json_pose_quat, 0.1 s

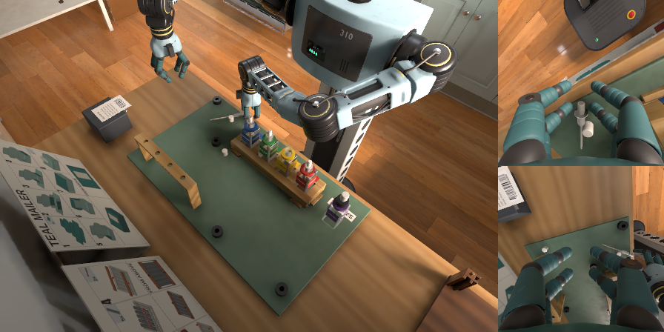R 410 -363 1025, 0 0 -100, -97 26 0, 24, tips 18 -20 131, 19 20 131, -19 20 131, -19 -20 131. L 220 -211 830, -9 -12 -99, 57 81 -15, 26, tips 18 21 131, 19 -21 131, -19 -21 131, -19 21 131. Base. Camera 793 360 1659, -40 -40 -83, -71 70 1
{"right": {"position": [0.410, -0.363, 1.025], "rotation": [0.001, -0.609, 0.793, 0.001], "gripper": 0.024, "thumb": [0.018, -0.020, 0.131], "index": [0.019, 0.020, 0.131], "middle": [-0.019, 0.020, 0.131], "ring": [-0.019, -0.020, 0.131]}, "left": {"position": [0.220, -0.211, 0.830], "rotation": [0.024, -0.299, -0.951, 0.071], "gripper": 0.026, "thumb": [0.018, 0.021, 0.131], "index": [0.019, -0.021, 0.131], "middle": [-0.019, -0.021, 0.131], "ring": [-0.019, 0.021, 0.131]}, "base": [0.000, 0.000, 0.000]}

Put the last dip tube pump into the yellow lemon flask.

{"right": {"index": [0.019, 0.021, 0.131], "middle": [-0.019, 0.019, 0.131]}, "left": {"position": [0.220, -0.211, 0.829], "rotation": [0.023, -0.298, -0.951, 0.071], "gripper": 0.024, "thumb": [0.018, 0.019, 0.131], "index": [0.019, -0.018, 0.131], "middle": [-0.019, -0.019, 0.131], "ring": [-0.019, 0.019, 0.131]}}
